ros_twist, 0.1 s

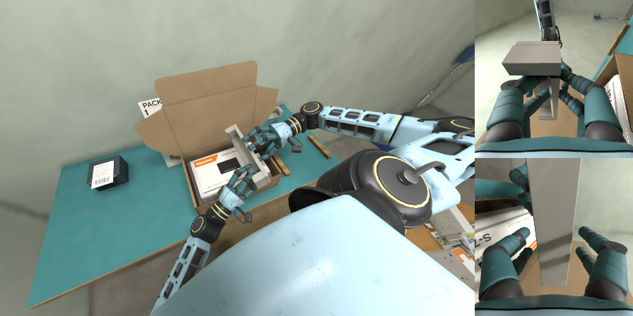R 334 -284 238, 23 92 -32, 10 31 95, 71, tips 19 -43 131, 19 44 131, -19 45 132, -19 -44 131. L 280 -241 209, 14 -94 31, -9 -33 -94, 10, tips 19 13 130, 19 -13 130, -19 -12 131, -19 13 131. Base. Head -38 54. Camera 108 -40 641, 46 -37 -81, -62 -78 0

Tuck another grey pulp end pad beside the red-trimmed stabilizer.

right_twist: {linear: {x: 0.000, y: 0.000, z: 0.000}, angular: {x: 0.00, y: 0.00, z: 0.00}}
right_gripper: {position: 0.062}
right_thumb: {thumb_x: 0.000, thumb_y: 0.012, thumb_z: 0.000}
right_index: {index_x: 0.000, index_y: 0.000, index_z: 0.000}
right_middle: {middle_x: 0.000, middle_y: -0.011, middle_z: 0.000}
right_ring: {ring_x: 0.000, ring_y: 0.000, ring_z: 0.000}
left_twist: {linear: {x: 0.000, y: 0.000, z: 0.000}, angular: {x: 0.00, y: 0.00, z: 0.00}}
left_gripper: {position: 0.000}
left_thumb: {thumb_x: 0.000, thumb_y: 0.000, thumb_z: 0.000}
left_index: {index_x: 0.000, index_y: 0.000, index_z: 0.000}
left_middle: {middle_x: 0.000, middle_y: 0.000, middle_z: 0.000}
left_ring: {ring_x: 0.000, ring_y: 0.000, ring_z: 0.000}
cmd_vel: {linear: {x: 0.000, y: 0.000}, angular: {z: 0.00}}
head: {pan: 0.00, tilt: 0.00}
